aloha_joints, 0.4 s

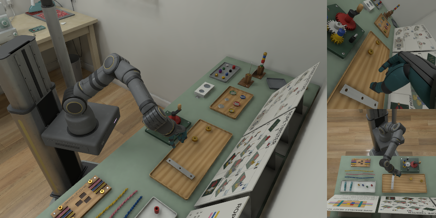R joints -25 48 -72 87 84 83 -110, 544 -90 109, 8 -6 -99, 63 78 0, 20, tips 13 17 104, 13 61 105, 5 37 62. Torso joints 427. Base. Camera 629 -724 826, -17 74 -65, 97 23 0
[-0.430, 0.837, -1.250, 1.518, 1.464, 1.453, -1.912, 0.24, 0.013, 0.017, 0.104, 0.013, 0.061, 0.105, 0.005, 0.037, 0.062, 0.427, 0.000, 0.000, 0.000]

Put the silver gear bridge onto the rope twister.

[-0.040, 1.071, -1.048, 1.102, 1.502, 1.640, -1.959, 0.24, 0.013, 0.017, 0.104, 0.013, 0.061, 0.105, 0.005, 0.037, 0.062, 0.426, 0.000, 0.000, 0.000]
